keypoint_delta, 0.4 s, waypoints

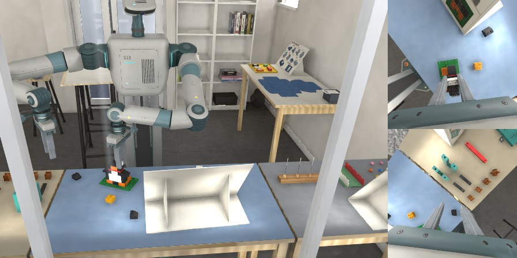R -601 740 1192, 0 100 1, -64 -1 77, 52. L -306 811 1229, 0 100 0, -31 0 -95, 31. Base. Camera 934, 1 45 89, 100 -3 0

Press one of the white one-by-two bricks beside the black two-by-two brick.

R500500501500499499500499499 L500501500493500479506500522 B500500500
